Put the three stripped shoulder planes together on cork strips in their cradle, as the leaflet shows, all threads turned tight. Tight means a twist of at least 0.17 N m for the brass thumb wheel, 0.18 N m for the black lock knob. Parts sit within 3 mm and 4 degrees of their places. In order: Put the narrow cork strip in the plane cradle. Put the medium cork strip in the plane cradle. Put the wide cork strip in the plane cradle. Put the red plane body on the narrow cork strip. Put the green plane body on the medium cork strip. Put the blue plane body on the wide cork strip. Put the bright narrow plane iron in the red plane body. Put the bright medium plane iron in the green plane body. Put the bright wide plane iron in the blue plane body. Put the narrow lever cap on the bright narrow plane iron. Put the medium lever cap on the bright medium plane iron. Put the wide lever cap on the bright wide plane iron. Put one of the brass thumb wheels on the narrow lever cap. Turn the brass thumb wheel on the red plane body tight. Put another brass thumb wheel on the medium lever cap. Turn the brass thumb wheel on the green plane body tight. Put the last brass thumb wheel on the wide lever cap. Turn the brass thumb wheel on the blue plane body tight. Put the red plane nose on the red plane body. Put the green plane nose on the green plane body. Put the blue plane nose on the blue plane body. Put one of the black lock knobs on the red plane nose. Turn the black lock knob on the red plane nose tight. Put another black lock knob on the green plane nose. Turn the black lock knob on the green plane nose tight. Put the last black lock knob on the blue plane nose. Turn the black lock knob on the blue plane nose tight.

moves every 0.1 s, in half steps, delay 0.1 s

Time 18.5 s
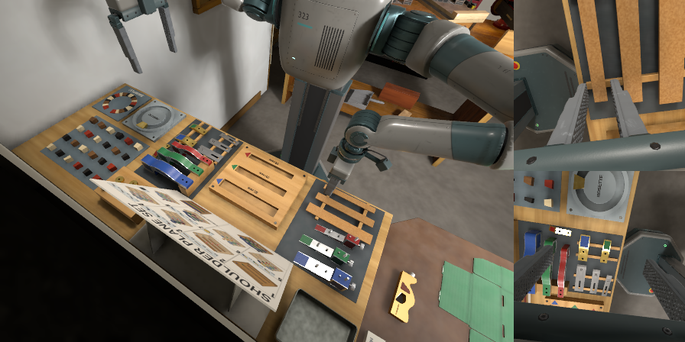C555 R430594414500600500553500585128e405543493 L565661346500600500447500415032e638565313

hold
hold
L497494503
L491484505498500501500
L475474513
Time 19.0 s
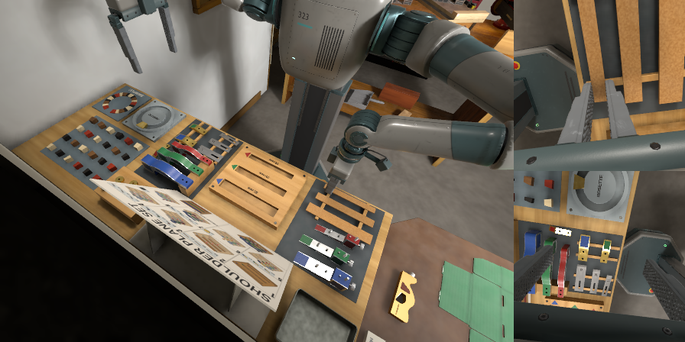C555 R430594414500600500553500585128e405543493 L565661346500600500447500415018e638565313

L455468525497500503500e443476488
L429468536497500505500e409474485
L404470547496500508500e381478485
L388474553495500509500e360484489
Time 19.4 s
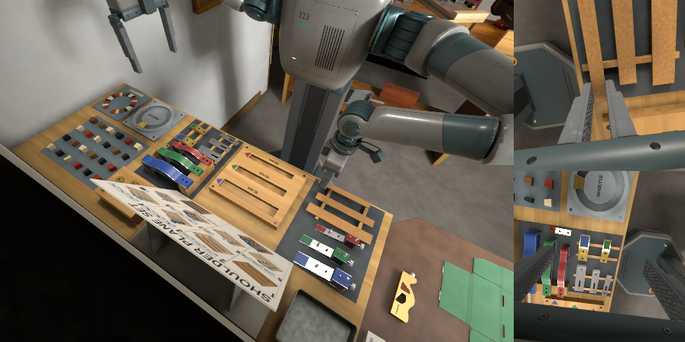C555 R430594414500600500553500585128e405543493 L558656349498600499447498415018e629562311

L381478558495500509500e354490495
L380480559495500509500e354494503
L381480561496500511500e358494512
L380482559495500512500e361494521
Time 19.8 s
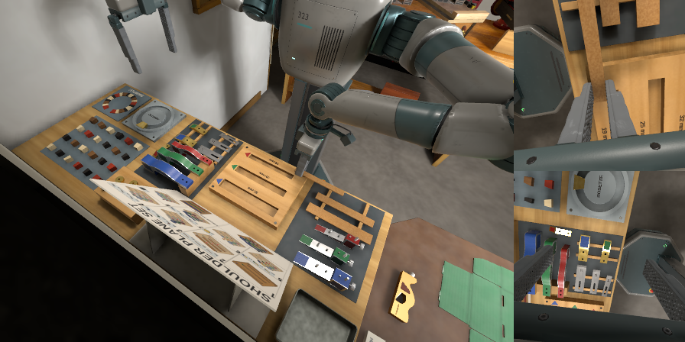C555 R429594414500600500553500585128e405543493 L538653358494600496448493415018e604559310

L381482558495500512500e367496528
L387486556496500511500e379498534
L398490549496500511500e395504534
L415496542496500508500
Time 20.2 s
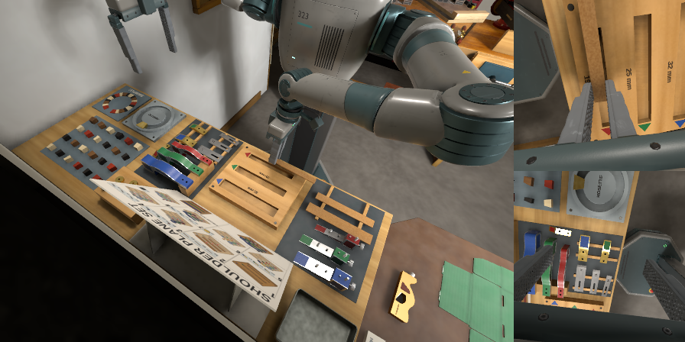C555 R429595414500600500553500585128e405543493 L517650368488599492448487415018e580558314

L433500533
L457508523498500504500
L475512513
L488510507
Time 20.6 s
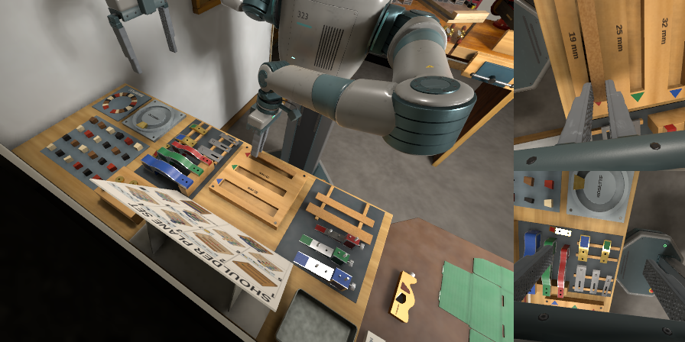C555 R429594414500600500553500585128e405542493 L504650374485598491449484416018e567559318

L497506503500500503500
hold
hold
hold
